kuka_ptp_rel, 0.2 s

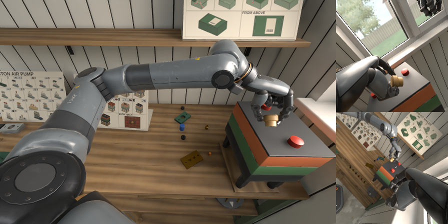R joints -35 77 91 137 132 -94 3, 291 -320 439, 1 0 -100, 77 64 1, 24, tips 16 26 124, 25 67 124, 6 67 125, -13 40 66. L joints 72 57 -52 120 89 -46 14, 516 -71 346, 4 -36 -93, -38 86 -34, 17, tips 16 -22 123, 25 -67 125, 6 -45 64, -14 -43 57. Torso joints 706. Base. Head 30 42. Camera 123 42 617, 64 37 -67, 50 -87 0

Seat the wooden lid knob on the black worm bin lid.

R: GRIP(24.0)
L: PTP_REL {A1 -0.57, A2 -0.74, A3 0.96, A4 -0.22, A5 1.69, A6 0.37, A7 -13.33}
L: GRIP(1.5)
